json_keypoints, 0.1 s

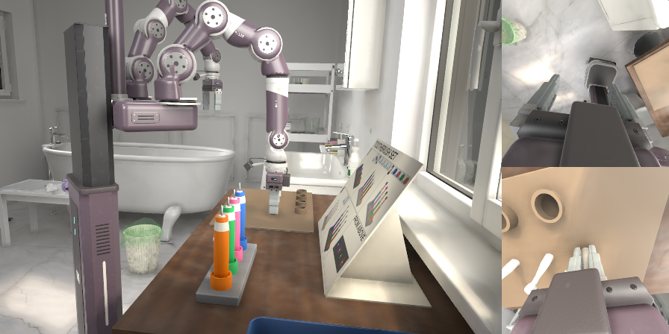R 321 -324 25, -1 1 -100, -67 -74 0, 15. L 424 282 318, 0 0 -100, 0 -100 0, 94. Base. Camera -372 -1203 370, 56 81 -19, 83 -56 3
{"right": {"points": [322.5, -325.1, 145.1, 333.1, -311.5, 25.0, 309.6, -337.3, 25.1]}, "left": {"points": [424.5, 282.0, 438.0, 424.2, 225.0, 318.0, 424.3, 339.0, 318.0]}, "base": [0.0, 0.0, 0.000]}

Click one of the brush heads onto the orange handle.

{"right": {"points": [322.5, -325.3, 157.2, 328.2, -317.0, 37.1, 314.4, -332.1, 37.2]}, "left": {"points": [424.5, 281.9, 438.0, 424.4, 224.8, 318.0, 424.4, 338.8, 317.9]}}
